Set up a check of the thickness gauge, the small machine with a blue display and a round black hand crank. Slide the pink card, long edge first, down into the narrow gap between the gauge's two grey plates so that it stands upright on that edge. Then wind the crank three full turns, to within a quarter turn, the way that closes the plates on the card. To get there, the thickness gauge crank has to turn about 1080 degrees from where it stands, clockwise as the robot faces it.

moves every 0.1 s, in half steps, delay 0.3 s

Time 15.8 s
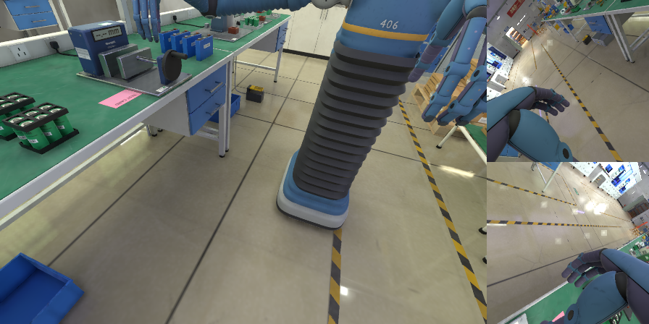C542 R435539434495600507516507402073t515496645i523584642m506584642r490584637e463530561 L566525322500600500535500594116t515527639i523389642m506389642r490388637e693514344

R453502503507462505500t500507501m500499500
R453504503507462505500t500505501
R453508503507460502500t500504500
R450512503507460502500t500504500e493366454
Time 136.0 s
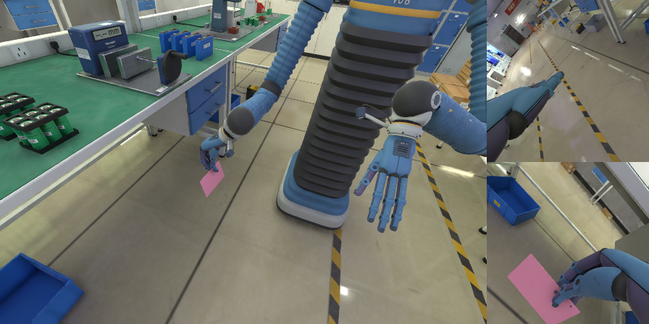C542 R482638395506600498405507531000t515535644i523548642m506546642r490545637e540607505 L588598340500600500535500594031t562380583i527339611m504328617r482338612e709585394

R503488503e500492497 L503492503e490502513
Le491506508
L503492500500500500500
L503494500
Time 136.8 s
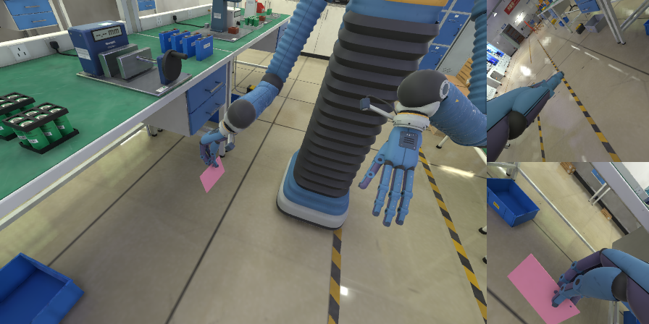C542 R482633395506600498405507531000t515535644i523548642m506546642r490545637e541600505 L588593340500600500535500594031t562380583i527339611m504328617r482338612e707582399

R486418483492490506500
R483402480489486506500e465484493
R479390478488484507500e458480491
R479390478489484509500e459480488
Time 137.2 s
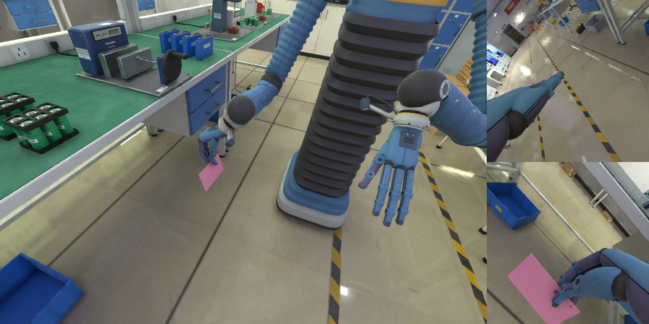C542 R481629394505600497404506528000t515535644i523548642m506546642r490545637e539599505 L588593340500600500535500594031t562380583i527339611m504328617r482338612e707582399

R481390477489484509500e460480484
R479390478488484507500e461478481
R479390478488484507500e459478479
R479388478488484507500e460476476
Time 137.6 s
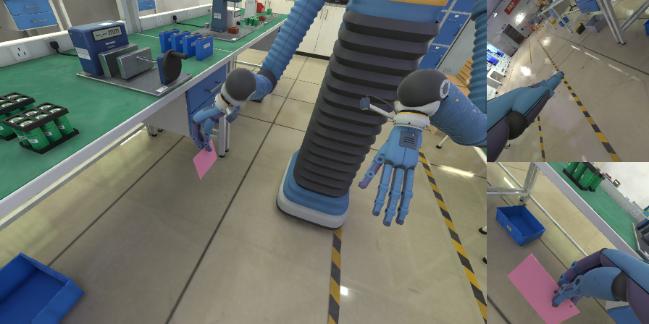C542 R477608389500599489402502517000t515535644i523548642m506546642r490545637e532596504 L588593340500600500535500594031t562380583i527339611m504328617r482338612e707581399

R482390478488484507500e460474474
R479388478488484507500e460470474
R479390478488484507500e460470471
R479390478488484507500e460468468
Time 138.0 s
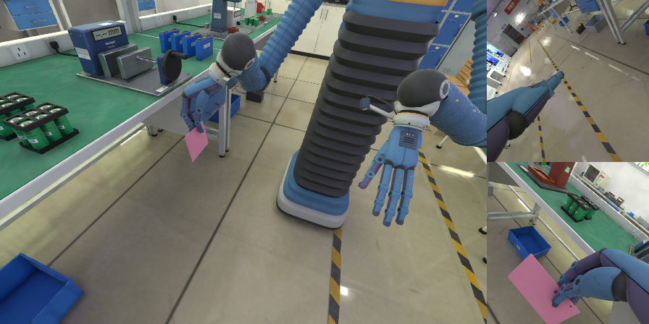C542 R472585384497598481400498505000t515535644i523548642m506546642r490545637e523591500 L588593340500600500535500594031t562380583i527339611m504328617r482338612e707582399

R481390480489484509500e460468468
R481390480489484509500e462464467
R481394480488486507500e463464468
R483402480489486506500
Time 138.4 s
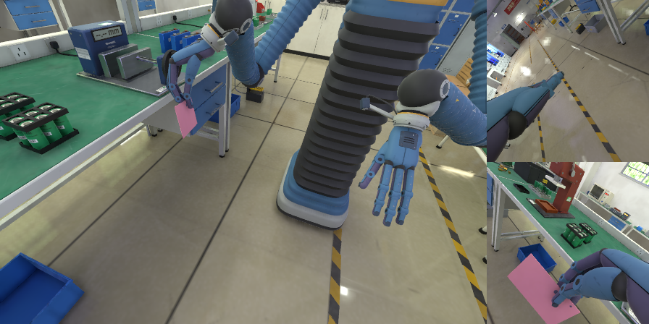C542 R467563378494596472400492494000t515535644i523548642m506546642r490545637e514585494 L588593340500600500535500594031t562380583i527339611m504328617r482338612e707582399

R487424485491488505500
R492446491493492504500
R497472497
hold
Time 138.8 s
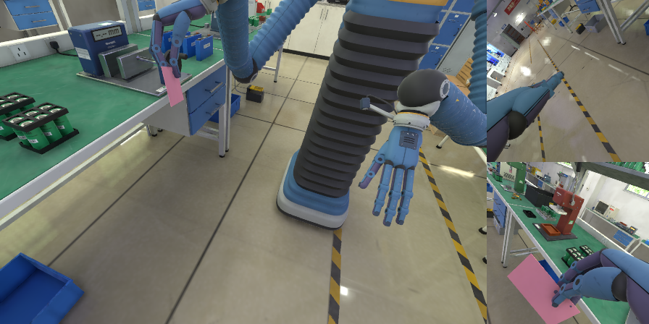C542 R462542373492593465402486484000t515535644i523548642m506546642r490545637e506577488 L588593340500600500535500594031t562380583i527339611m504328617r482338612e707581399

hold
hold
R503494500
Re482488510
Rt500513499i498492497r500499499e456472531
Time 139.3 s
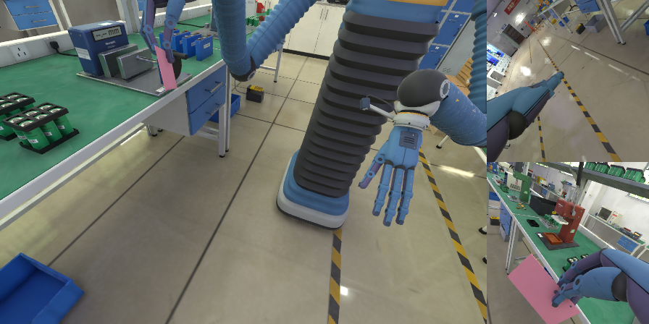C542 R461535372492592462403484481000t515535644i523548642m506546642r490545637e505575485 L588593340500600500535500594031t562380583i527339611m504328617r482338612e707581399

Re436458545
Re432452546
Re435448544
Re438444541
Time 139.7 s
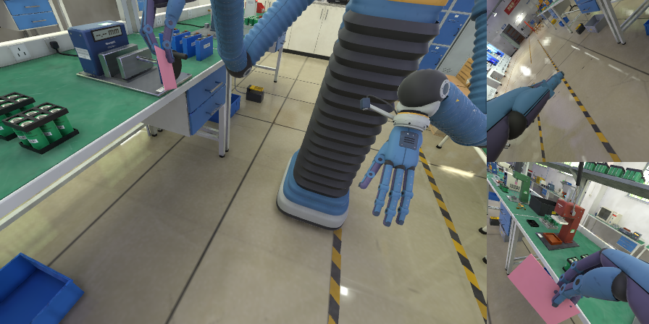C542 R461535372492592462403484481000t515535644i523548642m506547642r490545637e500572488 L588592340500600500535500594031t562380583i527339611m504328617r482338612e707581399

Re441440539
Re444438536
Re447436536
Re449432532
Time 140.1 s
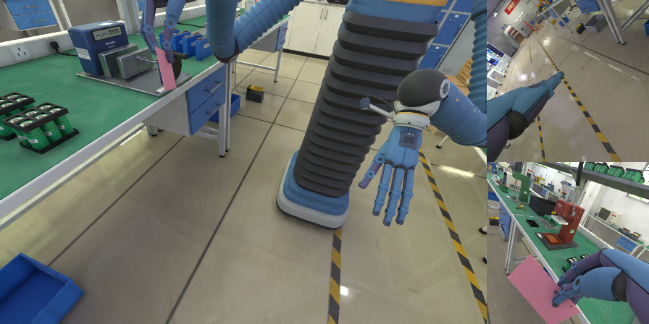C542 R461535372492592462403484481000t515535644i523548642m506547642r490546637e486561498 L588592340500600500535500594031t562380583i527339611m504328617r482338612e707582399

Re453432528
Re458432525
Re461432522
Re464432519
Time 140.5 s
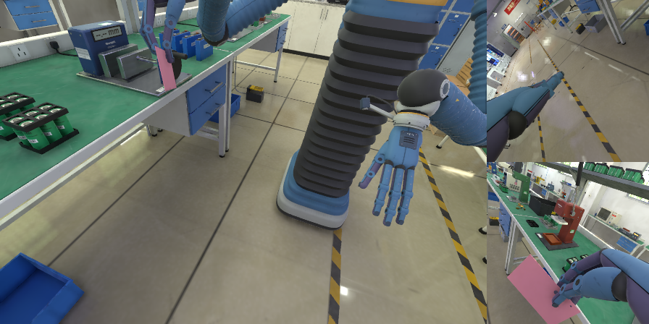C542 R461535372492592462403484482000t515535644i523548642m506547642r490546637e475547506 L588592340500600500535500594031t562380583i527339611m504328617r482338612e707581399

Re467434517
Re472436516
Re476442512
hold
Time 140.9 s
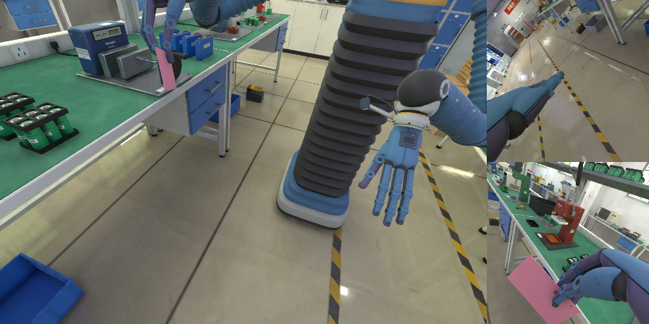C542 R461535372492592462403484482000t515535644i523548642m506547642r490546637e466533511 L588593340500600500535500594031t562380583i527339611m504328617r482338612e707582399

Re496486501
hold
Rt501513499i498492496r500499500
hold
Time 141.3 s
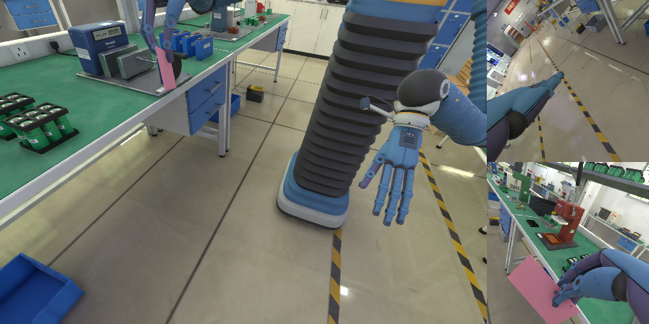C542 R461535372492592461403484481000t515535644i523548642m506547642r490546637e461521513 L588593341500600500535500594031t562380583i527339611m504328617r482338612e707582399

R503496503
R494496515501502502500
R484494534504504502500
R469494557506508501500
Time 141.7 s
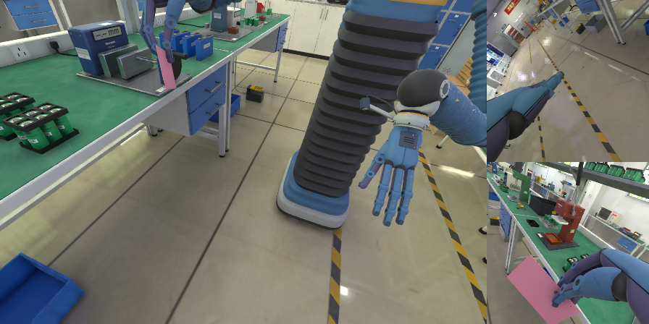C542 R461535372492592461403484481000t515535644i523548642m506547642r490546638e461520514 L588593340500600500535500594031t562380583i527339611m504328617r482338612e707581399

R457494577507510502500
R451494588510512502500
R449496592510514502500 L501496502
R448496590508514501500
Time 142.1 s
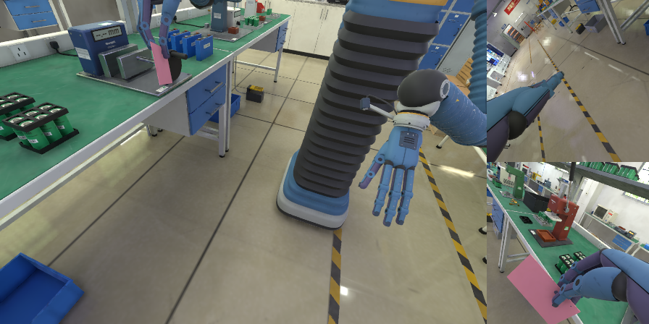C542 R456535380490593465402484485000t515535644i523548642m506547642r490546638e460517520 L588592340500600500535500594031t562380583i527339611m504328617r482338612e707581399

R448494590510512502500e493422576
R448494590511512501500
R447494593511514501500
R448494590510514502500 L503496500
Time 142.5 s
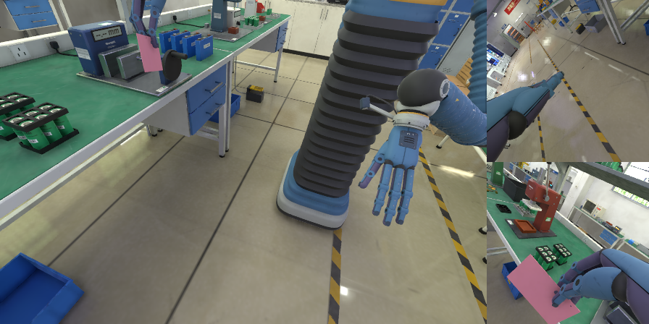C542 R444535400486595471402483493000t515535644i523548642m506547642r490546638e457505536 L588592341500600500535500594031t562380583i527339611m504328617r482338612e707581399

R448494590510512502500
R448494590510512502500
R447494593510514502500
R449494592510514502500
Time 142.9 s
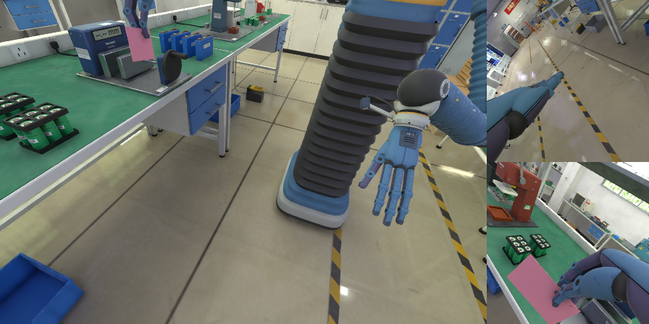C542 R432535419482596480402482501000t515535644i523548642m506547642r490546638e458486552 L588592340500600500535500594031t562380583i527339611m504328617r482338612e707582399

R448494590508512501500
R448494590508512501500
R446494592510514502500
R446494592511514501500
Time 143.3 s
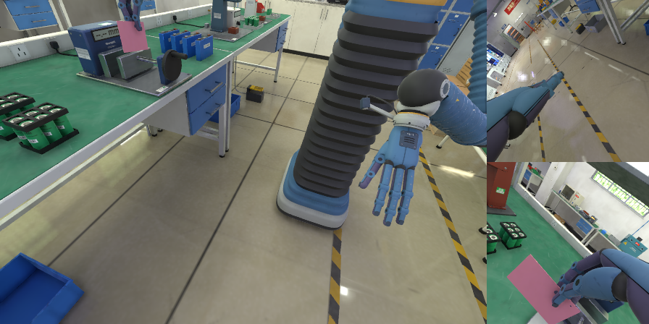C542 R420535439479597488402480509000t515535644i523548642m506547642r490546638e461465563 L588592340500600500535500594031t562380583i527339611m504328617r482338612e707582399

R446494592510514502500
R448494590510512502500
R448494590510512502500
R448496590510514502500
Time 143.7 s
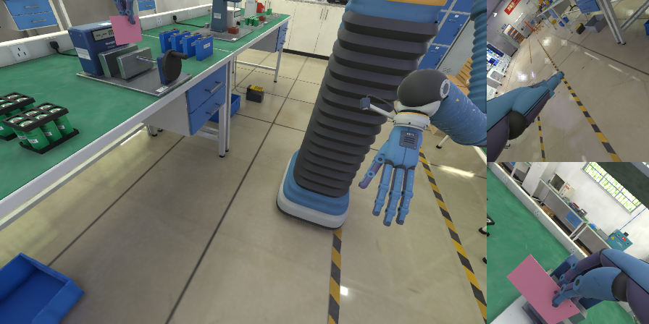C542 R408535458478597497404479517000t515535644i523548642m506547642r490546638e467448570 L588592340500600500535500594031t562380583i527339611m504328617r482338612e707582399

R448498590510514502500
R459520573507510502500
R474550547506506501500
R489558525
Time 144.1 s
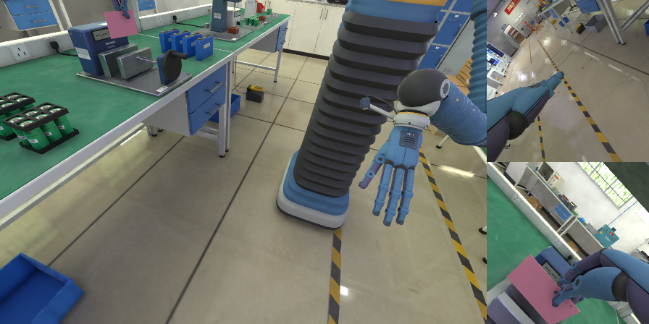C542 R397535478477597505406476525000t515535644i523548642m506547642r490546638e472438575 L588592340500600500535500594031t562380583i527339611m504328617r482338612e707582399

R498546510501502502500
R504524502
hold
hold
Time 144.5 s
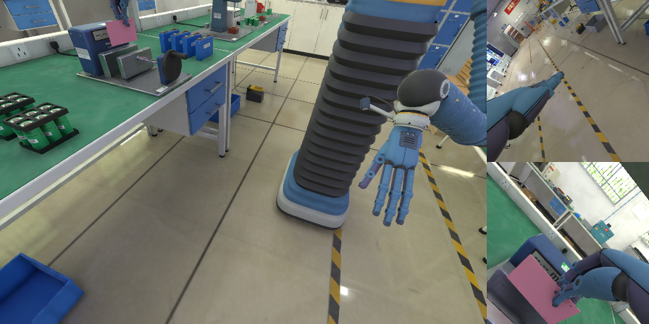C542 R391545487477597510407475528000t515535644i523548642m506547642r490546638e472438575 L588593340500600500535500594031t562380583i527339611m504328617r482338612e707582399

R503494500
hold
L501498502
hold
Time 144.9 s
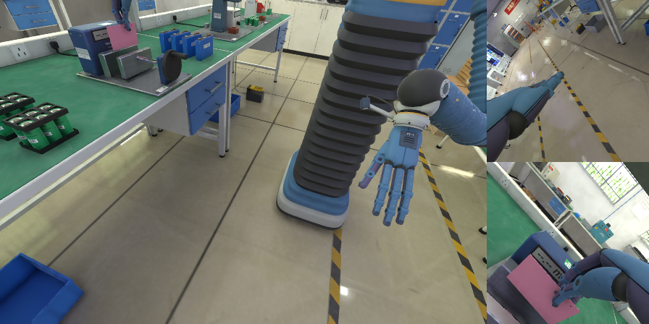C542 R391547487476597510407474528000t515535644i523548642m506547642r490546638e471440574 L588592340500600500535500594031t562380583i527339611m504328617r482338612e708582399

R504496502
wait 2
R503514500499506498500
R503534497500512497500
R502550499499514496500
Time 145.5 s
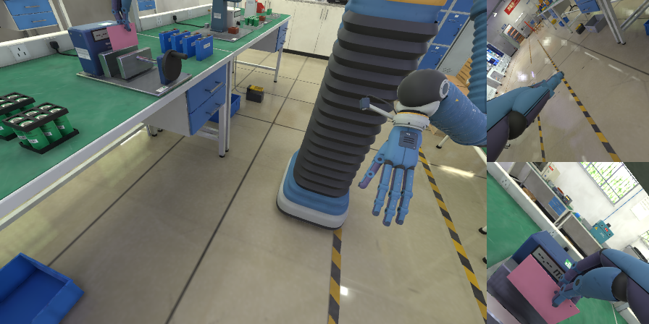C542 R391547487476597510407475528000t515535644i523548642m506547642r490546638e471440574 L588593341500600500535500594031t562380583i527339611m504328617r482338612e707582399

R500554500499512496500
R503554500499512498500
R503548500499514498500
R504538502497514497500
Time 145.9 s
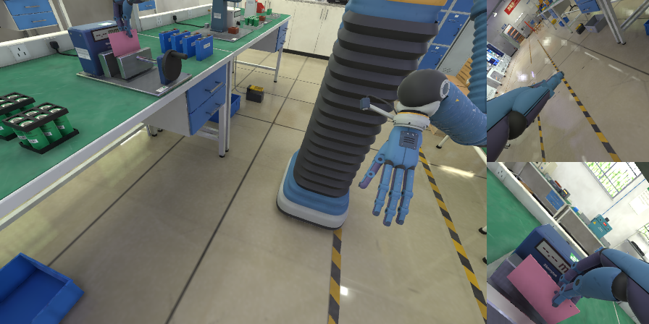C542 R392554487479597511409477534000t515535644i523548642m506547642r490546638e468446572 L588593341500600500535500594031t562380583i527339611m504328617r482338612e707582399

R503528500497512497500
R501520502499512498500
R503516500499512498500
R503512500499510498500
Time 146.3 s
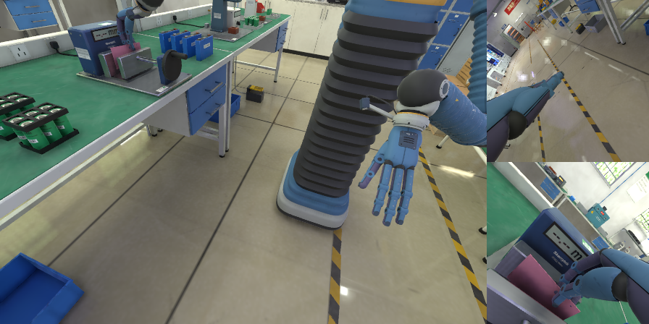C542 R392565487482598511412479543000t515535644i523548642m506547642r490546638e465454569 L588593341500600500535500594031t562380583i527339611m504328617r482338612e708582399

R501508502499508498500
hold
Ri499493497m500499500r500498499
hold
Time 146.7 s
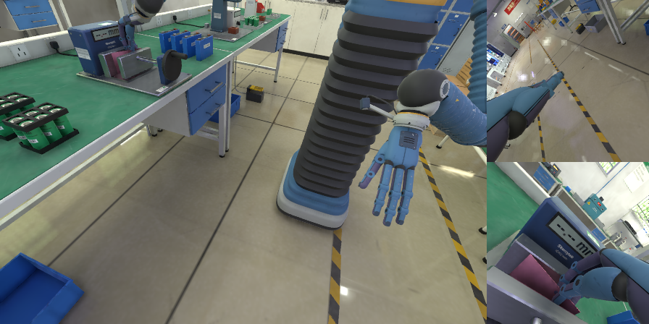C542 R392570486485598511416481550000t515535644i522548642m506546642r490546638e463459567 L588593340500600500535500594031t562380583i527339611m504328617r482338612e708582399

hold
Rt501507500i499497499m500500499r500499500
Rt500501500i499500500m500500499r500501500
Rt500499500i500501500m500501500
Rm500502500
Ri500501500r500502500
Rt500499500i500502500m500503501r500502500
Rt500498500i500503500m500506501r500503500
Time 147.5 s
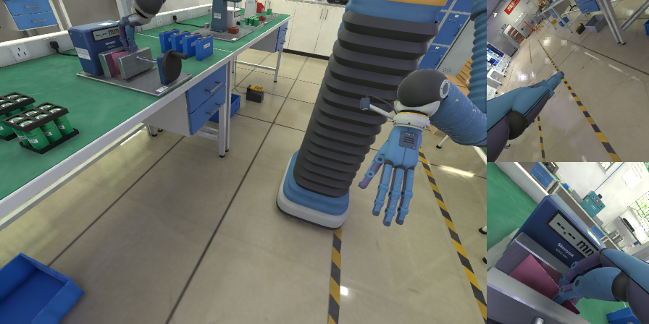C542 R392570486485598512417481552000t515533644i522549642m506545642r489546638e463460567 L588593341500600500535500594031t562380583i527339611m504328617r482338612e707582399

Rm500507502
Rt500498500i500503500m500508501r500502500
Rm500508502
Rt500500501i500503501m500509503
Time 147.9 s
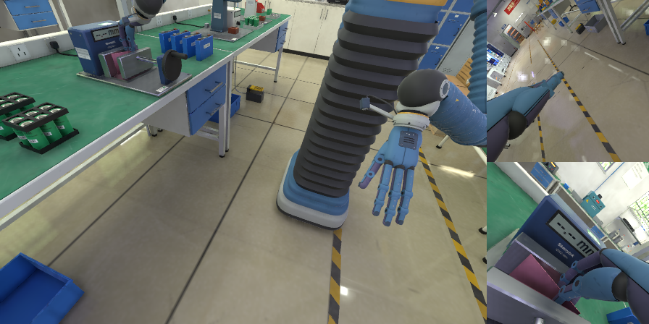C542 R392570486485598512417481552002t515531644i523550642m506546641r489548638e463460567 L588593341500600500535500594031t562380583i527339611m504328617r482338612e707582399

Rt500501500
R498498504i500503501m500510504
Rt500501500m501510505
Rt500502500i501503501m501511505
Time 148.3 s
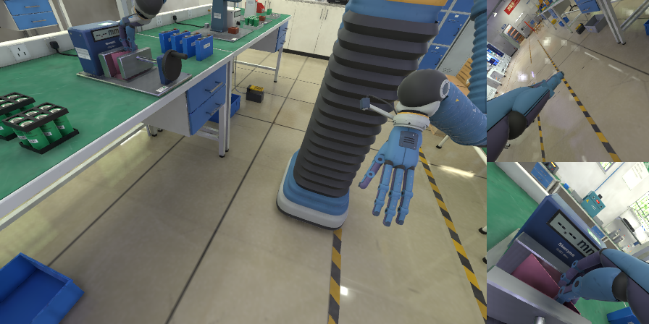C542 R392570486485598512417481552004t515530645i522551642m505547640r489550638e463460566 L588593340500600500535500594031t562380583i527339611m504328617r482338612e707582399

R497490505t500501500m501511505
R494474505i501503501m500512505
R492458506
R495446504i500501500
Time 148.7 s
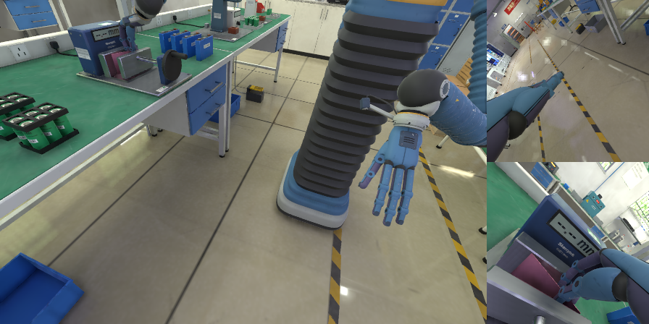C542 R392570486485598512417481552004t515531644i522552642m506548641r489550638e463460566 L588592341500600500535500594031t562380583i527339611m504328617r482338612e707582399

R501434502499498498500i500498500m500501500
R504420499500496500500m500496497r500504500
R512424495506488501500t500499500m500495497
R519440489510476502500m500496498r500503500
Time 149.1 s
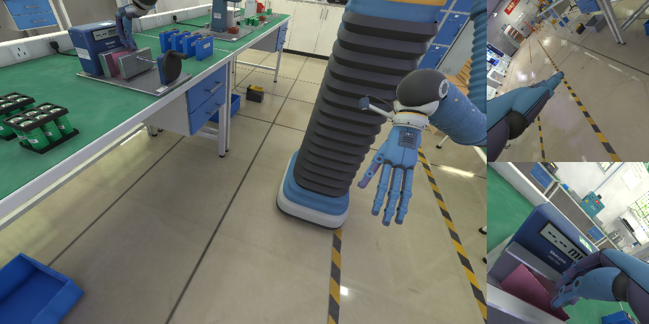C542 R391562487485598511417482552011t515531644i523554643m506559646r489550638e464456568 L587592341500600500535500594031t562380583i527339611m504328617r482338612e707582399

R523462486513468503500
R525480487514466501500
R525490487515464503500
R524492485515464503500
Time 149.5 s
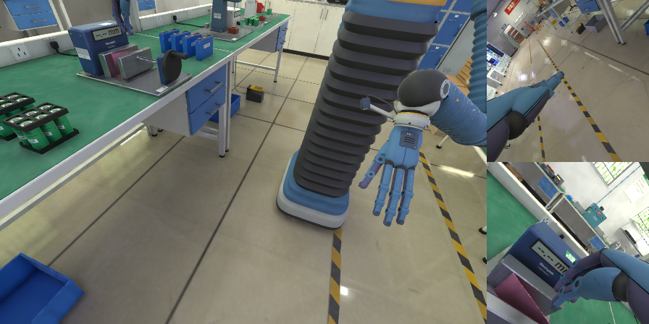C542 R393549485483598514411479540008t515531644i523552643m506554643r489554638e467448571 L588593340500600500535500594031t562380583i527339611m504328617r482338612e708582399

R526494484514464501500
R527496485513464503500
R528496487514464504500
R528496487515464503500
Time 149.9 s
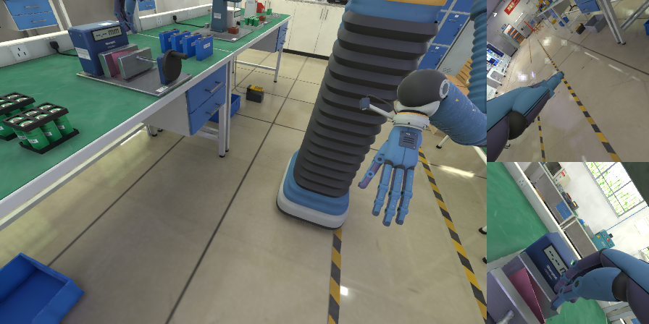C542 R397547482477595520404474513007t515530644i523552643m506553643r489554638e469443572 L588593341500600500535500594031t562380583i527339611m504328617r482338612e707582399

R527496485514464501500
R524494485513464503500
R525496487513464503500
R527496488515464503500
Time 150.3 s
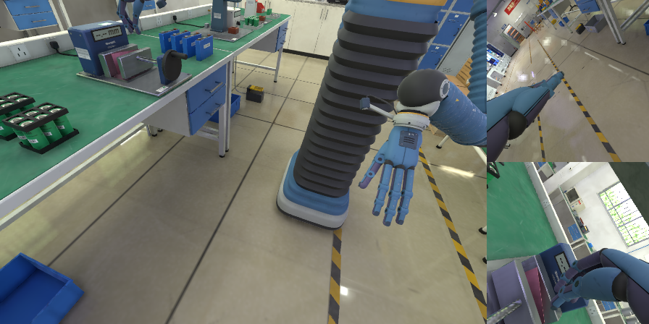C542 R402547479469592523405472485007t515530644i523552643m506553643r489554638e470439572 L588592341500600500535500594031t562380583i527339611m504328617r482338612e707582399

R528496487515464503500
R527494485514464501500
R525496487514464501500
R525496490513466503500e506478495
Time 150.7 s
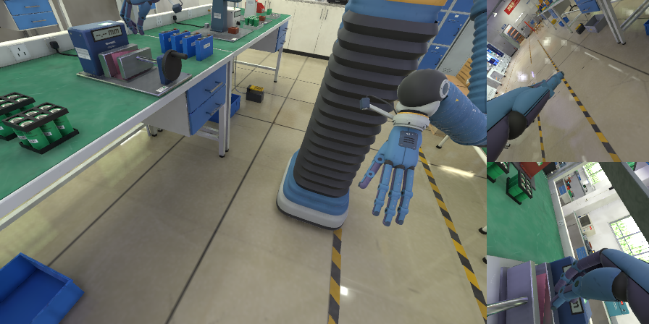C542 R407547476461589524413474458007t515530644i523552643m506553643r489554638e472434572 L588592341500600500535500594031t562380583i527339611m504328617r482338612e707582399

R527496488513466503500
R528496487514464501500
R527496488515464503500
R525496490514464504500
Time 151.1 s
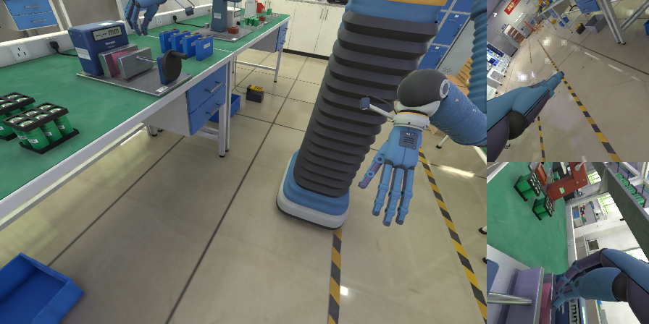C542 R411547473454586522428478434007t515530644i523552643m506553643r489554638e474429572 L588592341500600500535500594031t562380583i527339611m504328617r482338612e707582399

R525496487514464501500
R525494487514464501500
R524494488514464501500
R525496490514464501500
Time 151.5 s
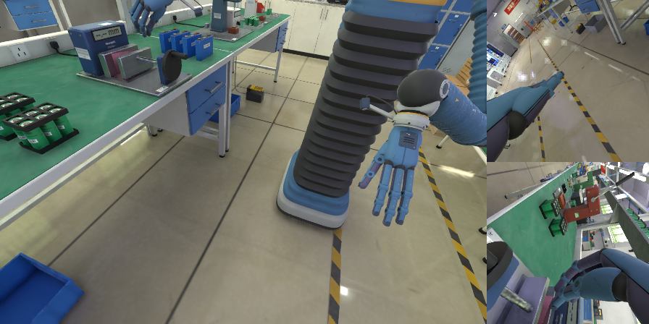C542 R416547470446582519448485416007t515530644i523552643m506553643r489554638e476424571 L588593341500600500535500594031t562380583i527339611m504328617r482338612e707581399

R525496490514464501500e506478485
R525494490513464503500e504478483
R525496490515464503500e503480482
R527494488515464503500e503482482
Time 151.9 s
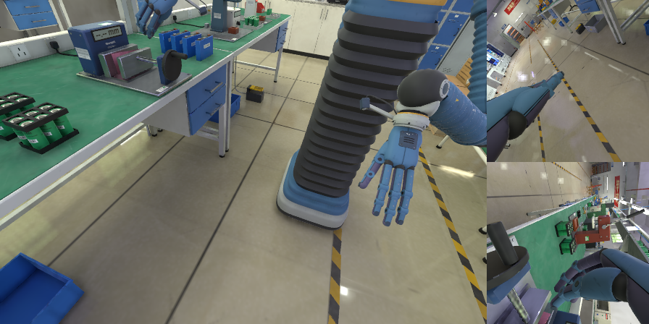C542 R421547467441580513473495404007t515530644i523552643m506553643r489554638e478420570 L588593341500600500535500594031t562380583i527339611m504328617r482338612e707581399

R525496490514466501500e502484480
R524494488514466501500e502482480
R525496490514464501500e502482477
R525496490514464501500e502482475
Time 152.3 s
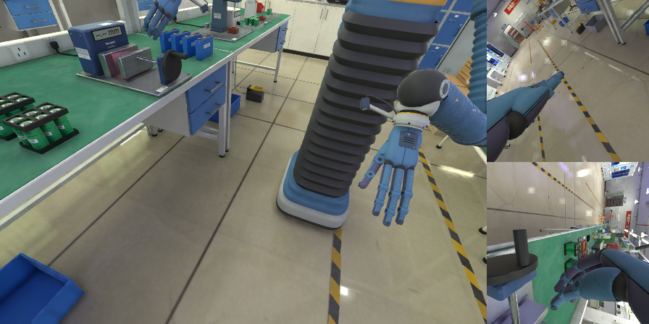C542 R425546464437578505499506400007t515530644i523552643m506553643r489554638e479414566 L588593341500600500535500594031t562380583i527339611m504328617r482338612e707581399

R525496490514464501500e503482472
R524494488514464501500
R522496489515464503500
R522494489515464503500
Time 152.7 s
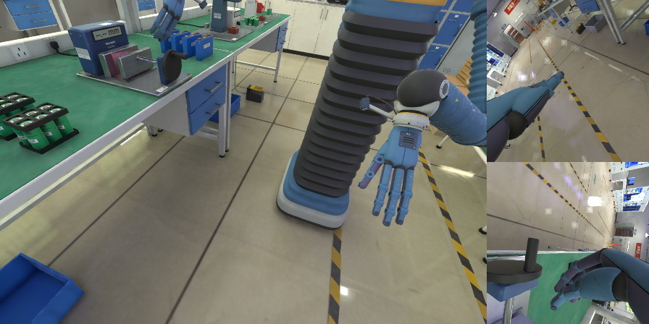C542 R430546460436576497524516404007t515530644i523552643m506553643r489554638e481409562 L588593341500600500535500594031t562380583i527339611m504328617r482338612e707582399

R522494489514464501500
R522494489514464501500
R524494488514466501500
R524494491515466503500
